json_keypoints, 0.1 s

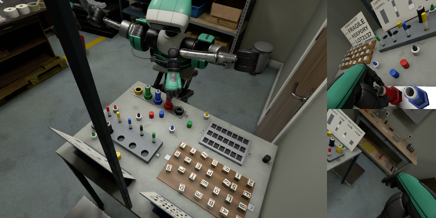R 443 -399 1167, 0 0 -100, 100 0 0, 96, tips 15 -12 123, 21 106 124, 4 106 125, -13 107 122, -28 104 102. L 427 143 943, 0 1 -100, -92 -39 0, 12, tips 15 -27 124, 15 -63 125, 7 -45 63, -10 -43 56, -22 -41 51. Base. Camera 1084 399 1639, -61 -26 -75, -43 90 3
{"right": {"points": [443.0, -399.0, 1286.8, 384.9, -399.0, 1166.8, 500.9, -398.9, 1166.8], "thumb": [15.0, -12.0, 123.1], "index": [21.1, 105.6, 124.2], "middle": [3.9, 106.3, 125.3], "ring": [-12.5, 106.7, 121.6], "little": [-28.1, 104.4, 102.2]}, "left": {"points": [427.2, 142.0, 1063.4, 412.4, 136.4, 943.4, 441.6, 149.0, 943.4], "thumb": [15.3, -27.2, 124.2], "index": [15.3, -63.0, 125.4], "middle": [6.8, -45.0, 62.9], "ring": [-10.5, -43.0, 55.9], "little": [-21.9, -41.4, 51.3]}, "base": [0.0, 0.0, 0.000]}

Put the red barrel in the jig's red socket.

{"right": {"points": [443.3, -398.8, 1286.7, 385.2, -398.8, 1166.7, 501.2, -398.8, 1166.6]}, "left": {"points": [427.8, 141.7, 1063.0, 418.2, 138.5, 943.0, 436.6, 146.4, 943.0], "thumb": [15.3, -30.2, 123.2], "index": [15.3, -60.0, 124.4], "middle": [6.8, -45.1, 62.8], "ring": [-10.2, -42.5, 56.0], "little": [-21.1, -40.5, 51.9]}, "base": [0.0, 0.2, 0.000]}
